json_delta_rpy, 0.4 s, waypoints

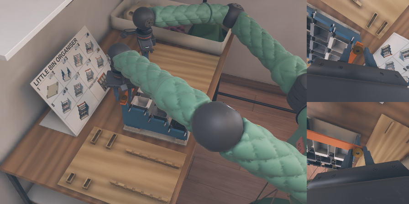R 702 -515 193, -1 0 -100, 22 -98 0, 30. L 785 -278 197, 0 0 -100, 100 -7 0, 38. Camera 679 604 1105, -1 -69 -73, -100 2 0

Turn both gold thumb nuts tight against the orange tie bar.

{"right": {"position": {"x": 0.0, "y": -0.1, "z": -0.1}, "rotation": {"roll": 0.0, "pitch": 0.0, "yaw": -2.1}, "grip": 0.20}, "left": {"position": {"x": -0.1, "y": -0.1, "z": 0.1}, "rotation": {"roll": 0.1, "pitch": 0.0, "yaw": -2.1}, "grip": 0.20}}
